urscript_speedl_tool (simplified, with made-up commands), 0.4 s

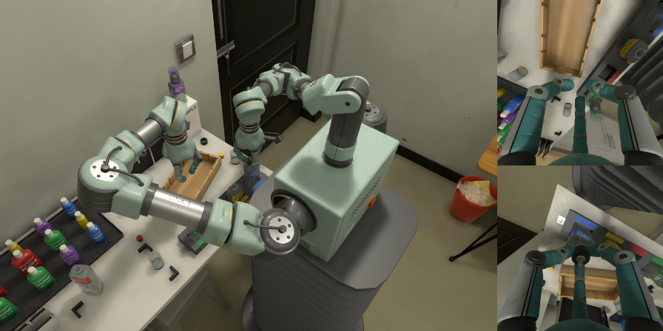R -8 917 793, 1 100 0, -68 1 -73, 22, tips 0 -19 146, 18 11 146, -16 8 146. L -210 868 704, 0 100 0, 92 0 38, 23, tips 0 20 146, 17 -10 147, -18 -10 147. Base. Camera 1958, -1 77 64, 100 2 0

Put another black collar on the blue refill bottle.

right: speedl(in_tool([0.002, 0.000, 0.000, -0.01, -0.01, -0.93]), a=5)
right: rq_move(203)
right: set_thumb([0.000, -0.033, 0.011])
right: set_index([0.036, 0.019, 0.013])
right: set_middle([-0.035, 0.020, 0.014])
left: speedl(in_tool([0.000, 0.000, 0.000, 0.00, 0.00, 0.00]), a=5)
left: rq_move(213)
left: set_thumb([0.000, 0.000, 0.000])
left: set_index([0.000, 0.000, 0.000])
left: set_middle([0.000, 0.000, 0.000])
set_base([0.000, 0.000, 0.000])
